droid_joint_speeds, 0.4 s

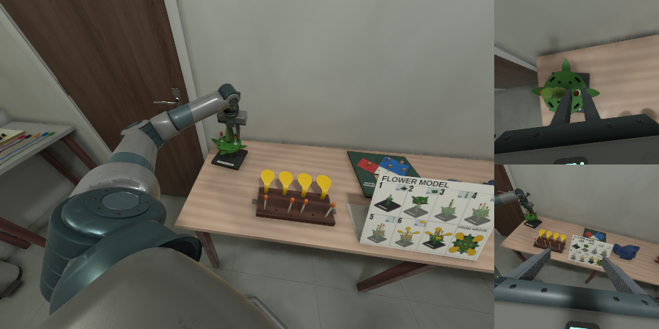R joints 30 100 36 123 -50 84 14, 352 -358 1480, 63 46 -62, 60 -80 2, 128. L joints 53 64 -43 95 -122 92 51, 644 565 1019, 29 20 -93, 51 -86 -3, 23. Torso joints 785. Base. Head 39 44. Camera 117 52 1514, 55 45 -70, 63 -77 0

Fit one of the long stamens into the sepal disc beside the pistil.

[0.00, 0.00, 0.00, 0.00, 0.00, 0.00, 0.00, 0.00, -0.14, 0.29, 0.14, 0.56, 0.27, -0.20, -0.14, 0.82, 0.000, 0.000, 0.000, 0.000, 0.00, 0.00]
